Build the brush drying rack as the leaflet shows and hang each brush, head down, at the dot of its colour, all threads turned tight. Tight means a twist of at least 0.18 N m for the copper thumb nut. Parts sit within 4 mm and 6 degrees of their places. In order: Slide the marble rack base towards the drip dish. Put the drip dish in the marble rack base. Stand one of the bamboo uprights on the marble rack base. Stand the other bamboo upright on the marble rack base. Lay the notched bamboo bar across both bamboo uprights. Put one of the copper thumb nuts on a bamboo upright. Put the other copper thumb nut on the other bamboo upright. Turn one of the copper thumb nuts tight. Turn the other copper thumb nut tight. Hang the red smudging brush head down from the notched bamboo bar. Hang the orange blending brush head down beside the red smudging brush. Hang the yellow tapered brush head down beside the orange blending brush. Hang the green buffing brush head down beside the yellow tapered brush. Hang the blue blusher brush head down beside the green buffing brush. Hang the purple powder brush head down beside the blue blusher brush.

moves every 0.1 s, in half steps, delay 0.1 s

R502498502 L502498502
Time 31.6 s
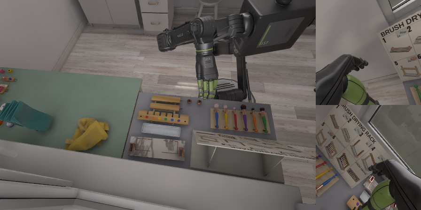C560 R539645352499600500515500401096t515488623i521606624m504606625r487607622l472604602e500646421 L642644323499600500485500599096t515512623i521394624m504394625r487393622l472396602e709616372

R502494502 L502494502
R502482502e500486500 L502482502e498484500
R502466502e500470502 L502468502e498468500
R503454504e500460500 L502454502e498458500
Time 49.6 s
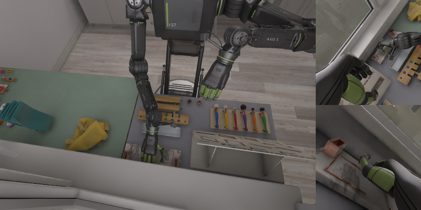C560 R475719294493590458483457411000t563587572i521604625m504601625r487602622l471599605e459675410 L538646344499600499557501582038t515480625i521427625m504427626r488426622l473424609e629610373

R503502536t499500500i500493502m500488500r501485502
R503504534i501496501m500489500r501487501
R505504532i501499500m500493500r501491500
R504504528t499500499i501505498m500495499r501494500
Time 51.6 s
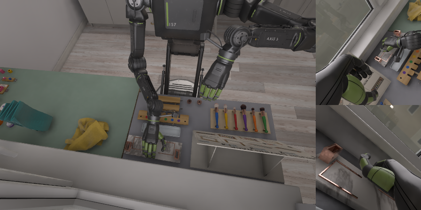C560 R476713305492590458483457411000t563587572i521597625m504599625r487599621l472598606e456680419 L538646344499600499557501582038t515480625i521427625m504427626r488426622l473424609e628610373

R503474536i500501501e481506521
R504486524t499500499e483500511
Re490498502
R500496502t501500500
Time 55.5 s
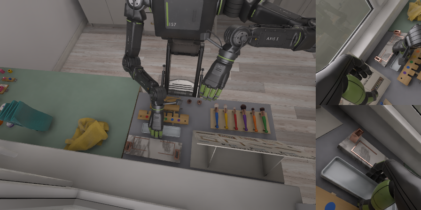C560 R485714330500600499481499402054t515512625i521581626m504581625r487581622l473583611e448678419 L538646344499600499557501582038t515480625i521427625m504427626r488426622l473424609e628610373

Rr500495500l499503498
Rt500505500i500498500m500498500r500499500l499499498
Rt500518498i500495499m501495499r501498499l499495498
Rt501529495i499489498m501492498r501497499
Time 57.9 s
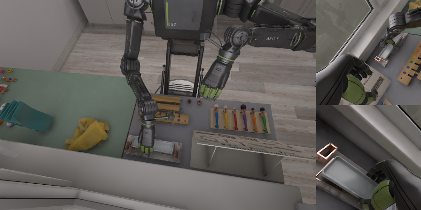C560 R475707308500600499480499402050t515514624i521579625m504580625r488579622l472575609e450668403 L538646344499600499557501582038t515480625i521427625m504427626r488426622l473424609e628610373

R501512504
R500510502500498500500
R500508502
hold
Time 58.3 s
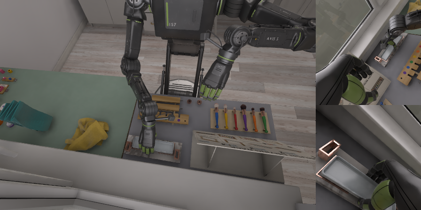C560 R475710308499600500482500402050t515514624i521579625m504580625r488579622l472575609e450668403 L538646344499600499557501582038t515480625i521427625m504427626r488426622l473424609e628610373

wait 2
R498498502t500515498i500492499m500495499r500498500
Rt500499500i500499500m500499500r500499500
Rt500498500i500502500m500502500r500502500l500502500
Rt500496500i500504500m500504500r500505500l500505500
Rt500494500i500506500m500507500r500507500l500512500
Rt499496500m500504500r500504500
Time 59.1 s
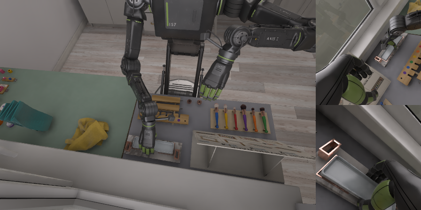C560 R475710308500600500482500402057t516510624i521583625m504583625r487583622l472579609e450668403 L538646344499600499557501582038t515480625i521427625m504427626r488426622l473424609e628610373

Rt499498500i500501500m500501500
Rt499501500
R498496502
R498490502t500501500
R501482506e490494498
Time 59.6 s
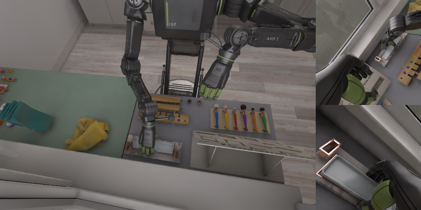C560 R475709308499600500482500402062t515508624i521585625m504585625r487586622l472588609e450668403 L538646344499600499557501582038t515480625i521427625m504427626r488426622l473424609e628610373

R502474512
R501468520
R504468528
R505474530
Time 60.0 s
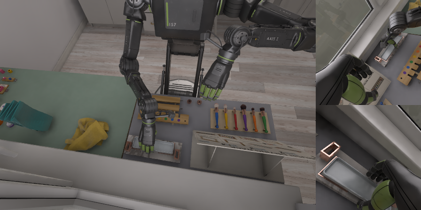C560 R475704311499600500482500402062t515508624i521585625m504585625r487586622l472588609e447668405 L538646344499600499557501582038t515480625i521427625m504427626r488426622l473424609e628610373

R504482526
R503488518
hold
hold
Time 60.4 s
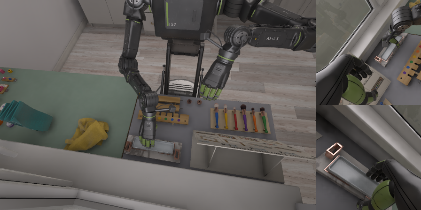C560 R476701315499600500482500402062t515508624i521585625m504585625r487586622l472588609e446669406 L538646344499600499557501582038t515480625i521427625m504427626r488426622l473424609e628610373

R498498502
hold
R502496510t500505500i500495500m500495500r500495500l500494500
R506494523500498502500
R517492542501498504500i500495500m500495500r500495500l500495500
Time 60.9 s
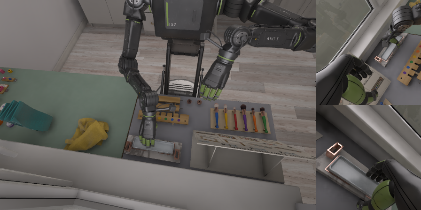C560 R477701317499600500482500402057t515510624i521582625m504582625r487583622l472584609e446670408 L538646344499600499557501582038t515480625i521427625m504427626r488426622l473424609e628610373

R529490560501500506500t500504500i500495500m500495500r500495500l500496500
R542492577501500508500t500504500r500495500
R551496583502500510500t500504500i500497500m500497500
R555498585502500512500t500502500
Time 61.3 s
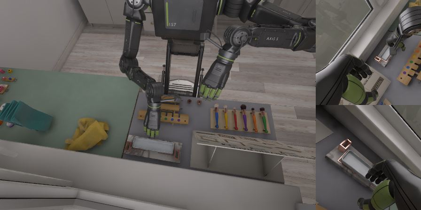C560 R482699328495600501483500402047t515515624i521577625m504577625r487578622l472579609e446674412 L538646344499600499557501582038t515480625i521427625m504427626r488426622l473424609e628610373

R555498585502500512500t500508499i500495499m500497499e521518519
R555498585504500512500t500503500i500498500m500499500
R558498586504500514500t500499500i500501500
R557500584504500514500t500497500m500501500
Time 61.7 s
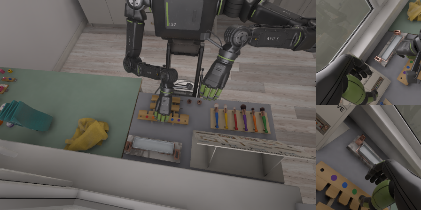C560 R495699349485599502482499402039t515521624i521574625m504575625r487576622l472579609e453679419 L538646344499600499557501582038t515480625i521427625m504427626r488426622l473424609e628611373

R556506587504500512500t500498500m500501500
R553512581504500512500
R550518577502500512500e535512519
R540518563502500510500
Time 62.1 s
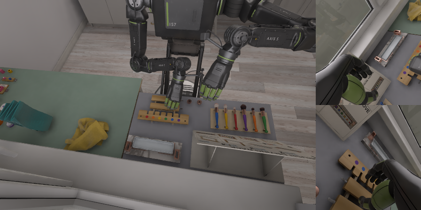C560 R507702367475597504482499402043t515518624i521576625m504576625r487576622l472579609e461683424 L538646344499600499557501582038t515480625i521427625m504427626r488426622l473424609e628610373

R527514544503500506500
R516508526503500504500e521508517
R506502511e512506512
hold
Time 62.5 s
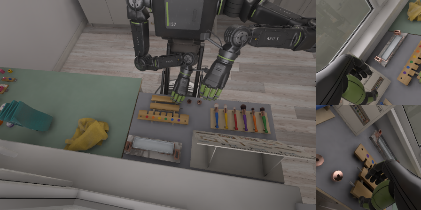C560 R512704375471596505482499402043t515518624i521576625m504576625r487576622l472579609e465684426 L538646344499600499557501582038t515480625i521427625m504427626r488426622l473424609e628610372

hold
R498504502
R496514503
R496524503
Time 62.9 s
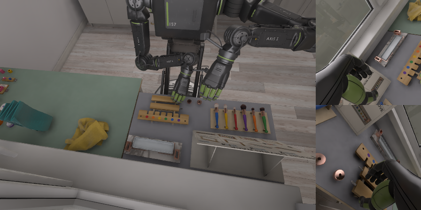C560 R512706375471596505482500402043t515518624i521576625m504576625r487576622l472579609e465684427 L538646344499600499557501582038t515480625i521427625m504427626r488426622l473424609e628610372

R497530505
R497528507
R497524509
R497516509
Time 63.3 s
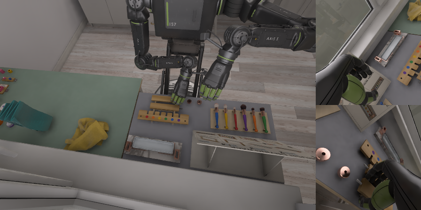C560 R512712376471595505482500402043t515518624i521576625m504576625r487576622l472579609e464685430 L538646344499600499557501582038t515480625i521427625m504427626r488426622l473424609e628610372

R499508506
hold
hold
Rt500505500i500496500m500495500r500495500l500495500
hold
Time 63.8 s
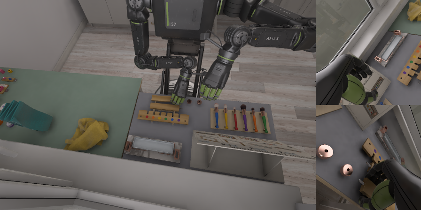C560 R512713376471595505482499402043t515518624i521576625m504576625r487576622l472579609e463686431 L538646344499600499557501582038t515480625i521427625m504427626r488426622l473424609e628610372

Ri500496500r500495500l500495500
Rt500504500i500496500m501495500r500495500l500495500
Rt500499500i500496500r500495500l500495500
Ri500496500m501500500r500499500l500495500
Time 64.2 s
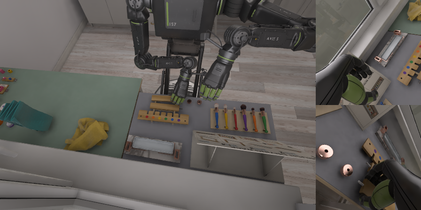C560 R512713376471595505482499402034t515522624i521571625m504572625r487570622l472572609e463686431 L538646344499600499557501582038t515480625i521427625m504427626r488426622l473424609e628610372

Rt500507499i500498500m500499500r500499500l500498500
Rt502523495i500493498m500497499r500498499
Rt503534489i500486496m500492498r500496499
Rt503534487i500483495m500491497r501495499
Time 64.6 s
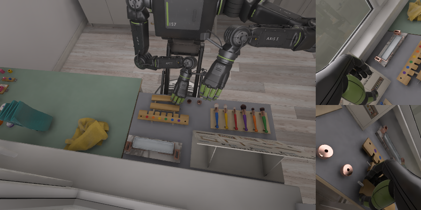C560 R512713376471595505482499402032t515523624i521570625m504571625r487569622l472568609e463686431 L538646344499600499557501582038t515480625i521427625m504427626r488426622l473424609e628610372

Rt503534487i499480494m500488497l501498500
R498492502r501495499
R498482498500500498500
R496464486498500490500t502530489i500482495m501489497
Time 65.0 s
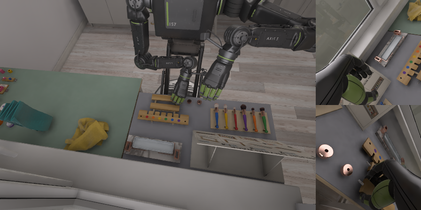C560 R512712377471595505482500402030t516525624i520570625m503571626r488567621l473567609e463686431 L538646344499600499557501582038t515480625i521427625m504427626r488426622l473424609e628610372

R494448475498500484500t500523492i500485496m501492497r500498499
R489436457494500477500
R487430443493502469500t500525492m500491497e484488472
R484430436493502465500t501529490i500483495m500490497
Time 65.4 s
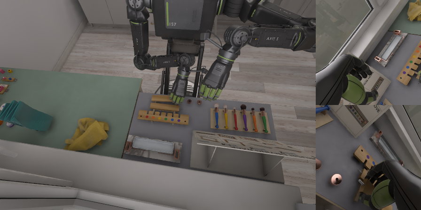C560 R511703371482598503482500402031t516525624i521570625m504571626r488567621l473567609e462685428 L538646344499600499557501582038t515480625i521427625m504427626r488426622l473424609e628610372

R484430434493500465500t502532488i500481494m500489496
R484432434493500465500t502534487i499480494r500497500
R484434434490500463500e478482465
R484440434490500463500e453470455
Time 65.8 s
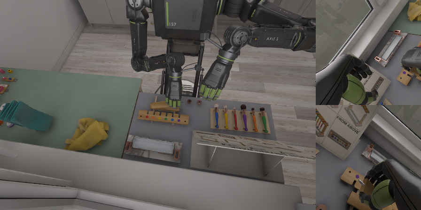C560 R509687354512599498482500402030t516525624i521570625m503571625r488567621l473567609e458681420 L538646344499600499557501582038t515480625i521427625m504427626r488426622l473424609e628611373

R484442434493502465500e438460451
R484444434492502463500t501533487r500496499e434452453
R484446434492502463500e446460466
R484446434492502463500e472474478
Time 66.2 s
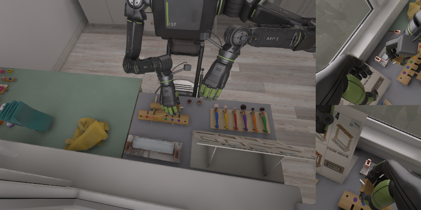C560 R508676341535593492481499402030t516525624i520570625m503570625r487566622l473567609e448674412 L538646344499600499557501582038t515480625i521427625m504427626r488426622l473424609e628610373

R486448435492500463500
R486460435492500463500
R486472433492502463500e493490491
R484486434491502465500e485488492
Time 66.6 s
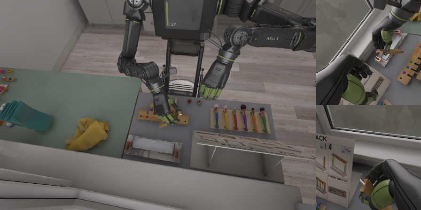C560 R506664324563577488481500402030t516525624i520570625m503570625r487566622l473567609e444669408 L538646344499600499557501582038t515480625i521427625m504427626r488426622l473424609e628610373

R482496434491502465500e495494493
R486504435492502463500e505496491
R488506435492502463500e500488486
R488510437493502467500e497482482
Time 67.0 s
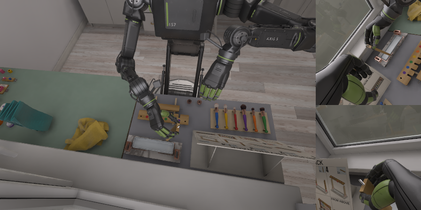C560 R504662308581556484481500402030t516525624i520570625m503570625r487566622l473567609e443667405 L538646344499600499557501582038t515480625i521427625m504427626r488426622l473424609e628610373

R487514443493502469500e499480478
R491512457494502477500t500533488i501480494m501488496e507486481
R494512473496502484500
R498504490
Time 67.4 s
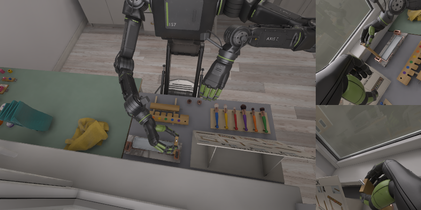C560 R502664297591537481480500402030t515525624i521570625m503570625r487567622l473567609e444664402 L538646344499600499557501582038t515480625i521427625m504427626r488426622l473424609e628610373

Rt499526492i499484496m501491497r501496499
Rt499523493i499486497r501497499
R498500502
hold
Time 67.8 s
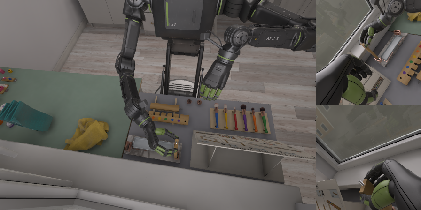C560 R502664296592535481480499402031t514524624i521569625m504570625r488567622l473567609e444664402 L538646344499600499557501582038t515480625i521427625m504427626r488426622l473424609e628610373

hold
R503496504498500500500
R505496505496500501500
R505498505496500501500
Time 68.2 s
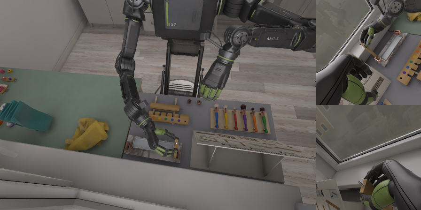C560 R502664295591536481480499402031t514524624i521569626m504570625r488567622l473567609e444664402 L538646344499600499557501582038t515480625i521427625m504427626r488426622l473424609e628610373

R505498505496500501500
Rt501525493i500487496
R501498504498500500500
hold
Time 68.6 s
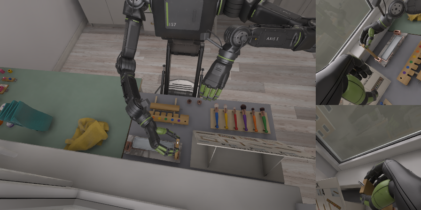C560 R503665296591536480480496402031t514524624i521569626m504570625r488567622l473567609e445665402 L538646344499600499557501582038t515480625i521427625m504427626r488426622l473424609e628610373

hold
hold
R498498502498500500500
R498500500498498500500t502525492r500497499
R498504500498498500500
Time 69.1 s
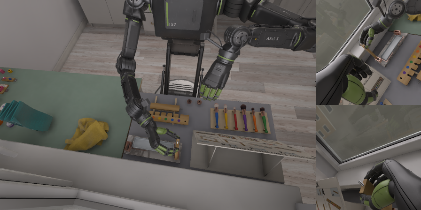C560 R503665296591536480480495402031t514524624i521569625m504570625r488567622l473567609e445665402 L538646344499600499557501582038t515480625i521427625m504427626r488426622l473424609e628610373

R498506502
R499508504
R498508502
R498508502
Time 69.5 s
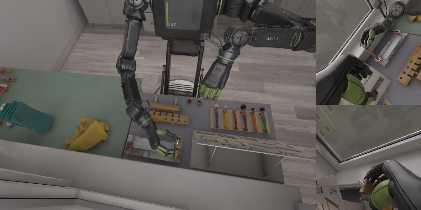C560 R503667296591536480481494402031t515524624i521569625m504570625r488567622l473567609e445666403 L538646344499600499557501582038t515480625i521427625m504427626r488426622l473424609e628610373

R498510502
R499514504t501526492i499486496r500498500
R498498502500500500500t501529490i499484495m500490496
R498496502t501531489i499483495m500489496r500497499
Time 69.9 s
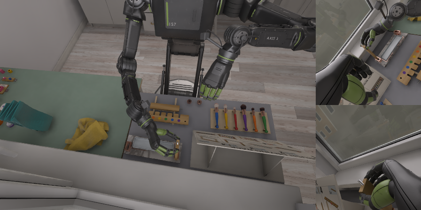C560 R504667296592535479481494402031t516525624i522570625m505570625r488567622l473567609e446666403 L538646344499600499557501582038t515480625i521427625m504427626r488426622l473424609e628610373

Rr500496499
hold
hold
hold
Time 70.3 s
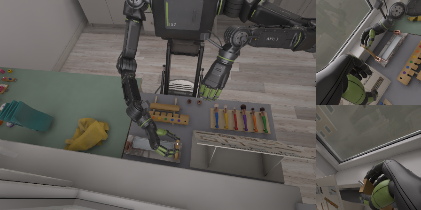C560 R503667296591535480481494402030t516525624i522569625m504570625r487567622l473567609e446666403 L538646344499600499557501582038t515480625i521427625m504427626r488426622l473424609e628610373

R498494502500500502500t501526492i499486496m500491497r500497499
R498490502t501528491i499485496
R500486502t501526492
R500484502t501524493i499486497
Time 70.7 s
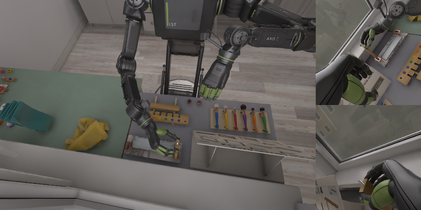C560 R503666296591536480481494402030t516525624i521570625m504570625r487567622l473567609e445666403 L538646344499600499557501582038t515480625i521427625m504427626r488426622l473424609e628610373

R498486502r501498500
R498488502i500486496
hold
hold
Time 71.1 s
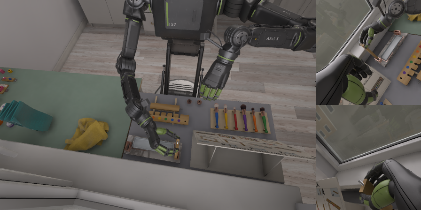C560 R503664296591536480480494402031t516524624i521569625m504570625r488567622l473567609e445665402 L538646344499600499557501582038t515480625i521427625m504427626r488426622l473424609e628610373

hold
R499498504498498498500
R499498504494496499500
R499500504492496501500
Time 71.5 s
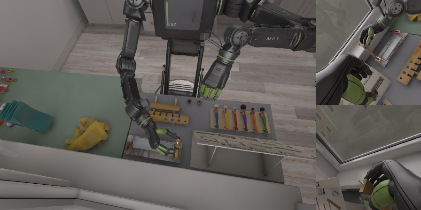C560 R503664296591535480482493402031t516524624i521569625m504570625r488567622l473567609e445665402 L538646344499600499557501582038t515480625i521427625m504427626r488426622l473424609e628610373

R500500502492496501500
hold
hold
hold
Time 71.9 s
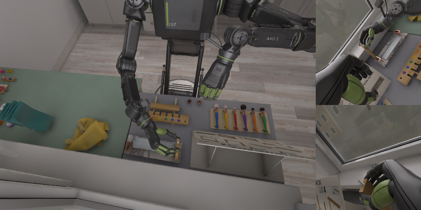C560 R504665296592535481484489402031t516524624i521569625m504570625r488567622l473567609e446665402 L538646344499600499557501582038t515480625i521427625m504427626r488426622l473424609e628610373

R497498505
R497500505498500502500
R498502502496498503500
R500504502
R498506502
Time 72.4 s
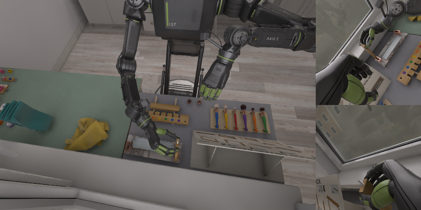C560 R503665296591536481485487402031t516524624i521569625m504570625r488567622l473567609e446666402 L538646344499600499557501582038t515480625i521427625m504427626r488426622l473424609e628610373

R499506504
R499506504
R498508502
R498508502
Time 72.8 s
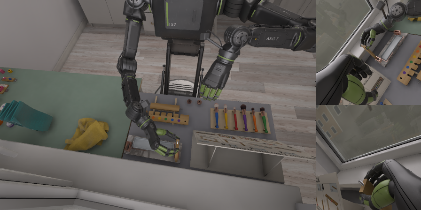C560 R503667296592535481485487402031t516524624i521569625m504570625r488567622l473567609e446666403 L538646344499600499557501582038t515480625i521427625m504427626r488426622l473424609e628610373

R498512502500500502500t500526491i499486496r500497499
R498498502500500500500t500531489i499483495m500490496
Rt500533488i499482495m500489496
Rr500496499
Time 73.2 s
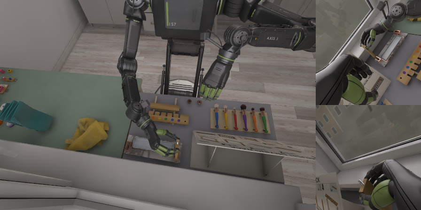C560 R503667296592535481485486402030t516525624i521569625m504570625r488567622l473567609e447666403 L538646344499600499557501582038t515480625i521427625m504427626r488426622l473424609e628610373

hold
hold
hold
R498494502500500502500t501531489i499483495
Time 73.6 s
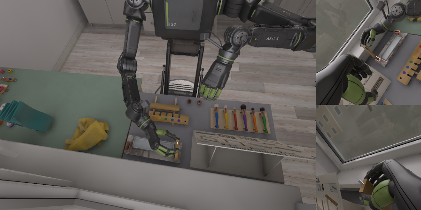C560 R503667296592535481485486402030t516525624i521569625m504570625r488567622l473567609e447666403 L538646344499600499557501582038t515480625i521427625m504427626r488426622l473424609e628610373

R498492502t500524493i499486497m501491497r500497499
R500488502
R500484502i499486496
R499484504
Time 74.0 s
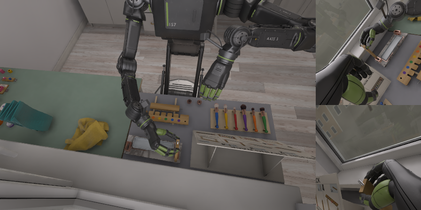C560 R504666296591536481485487402031t516524624i521569626m504570625r487566622l473567609e446666402 L538646344499600499557501582038t515480625i521427625m504427626r488426622l473424609e628610373

R499488504
R498492502
hold
hold
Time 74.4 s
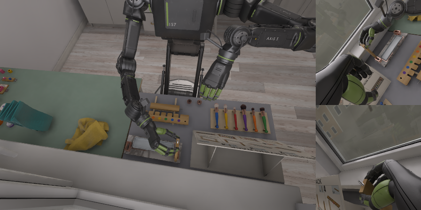C560 R503664296591536481485487402031t515524624i521569625m504570625r487566622l473567609e446665402 L538646344499600499557501582038t515480625i521427625m504427626r488426622l473424609e628610373

hold
R500498502498502500500
R500498502496502503500
R501500504495502505500
R499500504495502505500
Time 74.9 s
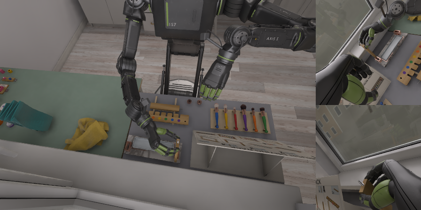C560 R504664296591537479484485402031t515524624i521569625m504570625r487566622l473567609e446666402 L538646344499600499557501582038t515480625i521427625m504427626r488426622l473424609e628610373

hold
hold
hold
R498498502498500500500
R498500502496500501500
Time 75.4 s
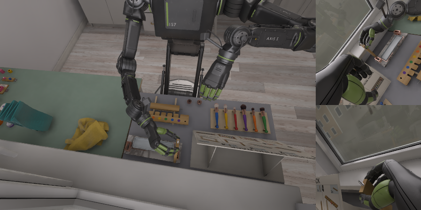C560 R504665296590538478484483403031t515524624i521569625m504570625r487566622l473567609e446666403 L538646344499600499557501582038t515480625i521427625m504427626r488426622l473424609e628610373

R498502502
R498506502498500500500
R498508502
R498508502
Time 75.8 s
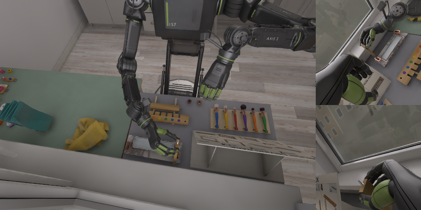C560 R503666296590538477484481403031t515524624i521569625m504570625r487566622l473567609e446667403 L538646344499600499557501582038t515480625i521427625m504427626r488426622l473424609e628610373

R498510502
R498514502t500528491i500485496m500491497
R498496502t500533488i500482495m500490496
hold
